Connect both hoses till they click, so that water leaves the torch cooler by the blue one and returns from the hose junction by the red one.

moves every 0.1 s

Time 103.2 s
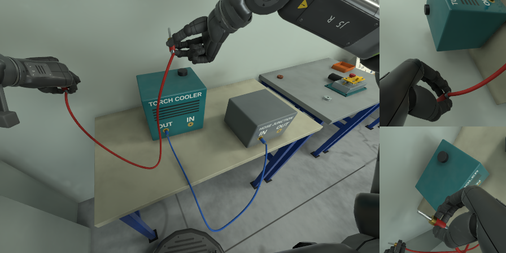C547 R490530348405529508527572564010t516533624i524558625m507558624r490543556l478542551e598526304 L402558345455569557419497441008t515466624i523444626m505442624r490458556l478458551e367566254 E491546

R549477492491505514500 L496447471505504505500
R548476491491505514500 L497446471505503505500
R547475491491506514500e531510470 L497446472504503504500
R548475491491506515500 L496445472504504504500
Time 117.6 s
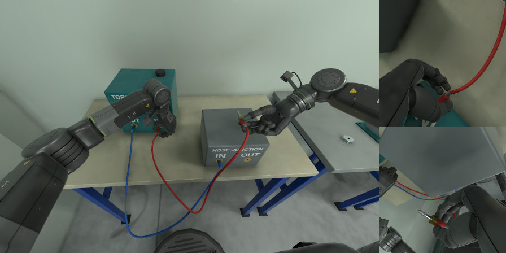C547 R539577325403500476500600498010t516534624i524558624m507559625r490543556l478542551e628553270 L463622358444580523421440512018t515469624i524437625m506436625r490460564l478460556e417574299 E491546

R512517464502500489500 L513480494i500498500m500499500r500500502l500500502
R512524468502501491500 L517474492500500499500l500500502
R512530471501501492500 L514472491501501495500i500501500
R512533474501500493500 L507475488501503489500l501500501
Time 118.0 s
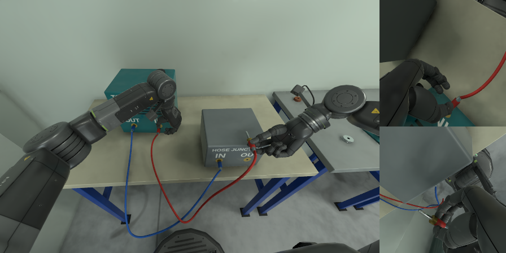C547 R545587312404514478514599501010t516534624i524558624m507558625r490543556l478542551e631551256 L470613355446581524419443513022t515472625i524435625m506435625r490460566l478460558e419571301 E491546

R511536478501500494500 L498480483502504482500
R510537482501501494500 L493485476503506477500
R511539487500501494500 L490490474503506475500l500501501
R512540490500501495500 L489494475503506474500
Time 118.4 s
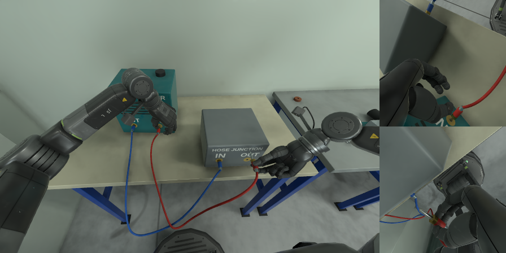C546 R550604305405522479522598502009t516534624i524558624m507558624r490543556l478542551e633550250 L469606347475592531407468518022t515472625i524435625m506435625r490460566l479460559e404577293 E491546

R512539495501501495500 L490496479502507474500
R510536499501502495500t502515494i498489497m499497499 L491495484502507474500
R508531504500502496500 L492494488502506476500
R506525508500502496500t503513496i497486496 L493494491501505480500
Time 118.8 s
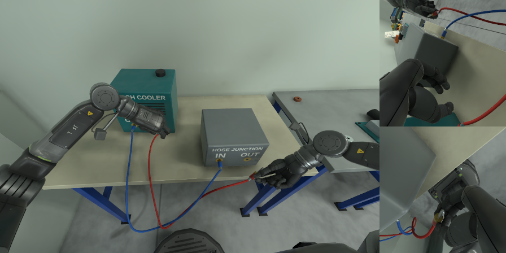C546 R555619304406527481527596502000t514540622i525561626m505550621r490543556l478542551e633550252 L467604340512593535404503526022t515472625i524435625m506435625r490460566l479461559e391587279 E491546

R504516511 L496495493501504485500
R502509512500501498500t503508498i497489497m501501501 L497496495501503490500
R500503508500501498500t503506498i497490497m501502502 L498497496500501495500
Rt503503499i497492497m501503502
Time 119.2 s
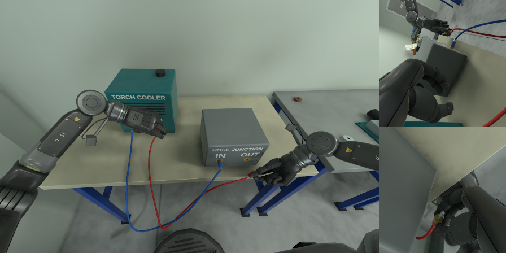C546 R556625308406530482531595501002t514539623i525561626m506551622r490543556l478542551e632552256 L467602337528589535406517530022t515472625i524435625m506435625r490460566l479461559e389590274 E491546

Rt504504499
hold
hold
hold
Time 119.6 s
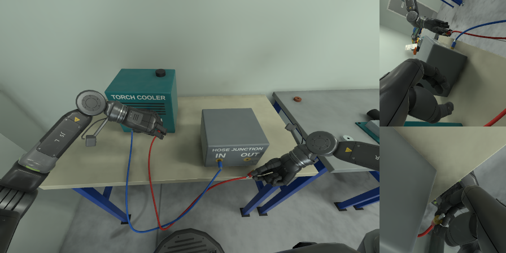C546 R556625309406531483531595501005t515536624i524560625m506553623r490543556l478542551e632552256 L467602337528590535406518530022t515472625i524435625m506435625r490460566l479461559e389590274 E491546

hold
hold
R498499500
R496499501 L496500500 B499499498
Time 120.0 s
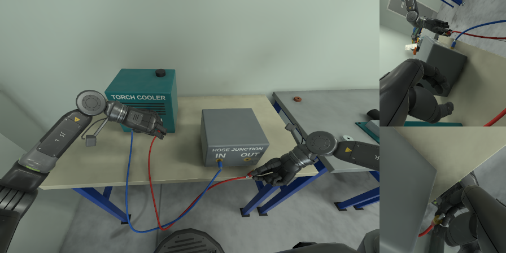C546 R556625309406531483531595501005t515536624i524560625m506553623r490543556l478542551e632552256 L467602337528590535406518530022t515472625i524435625m506435625r490460566l479461559e389590274 E491546

R492499504500499500500 L491500501 B498497496
R489499506500498500500 L487499501500499500500 B496495492
R486499509500498500500 L483499501500498500500 B494493489
R482499510501497500500 L480499501500497500500 B493491487
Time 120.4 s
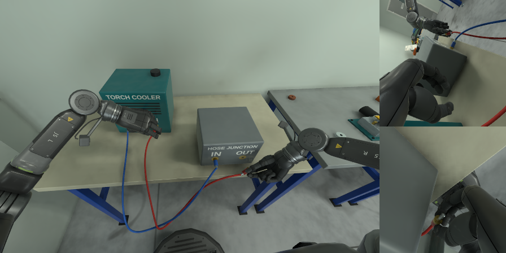C547 R551625312407531480531595502005t515536624i524560625m506553623r490543556l478542551e631554261 L461602338527590535406518528022t515472625i524435625m506435625r490460566l479461559e386590272 E491546

R479499511501497500500 L477499501500497500500 B492490485
R477499512500497500500e491506527 L475499501500496500500 B491489483
R476499513500497500500e489506528 L472500501500496500500 B491488482
R475498513500496500500 L472499501500497500500 B491488482
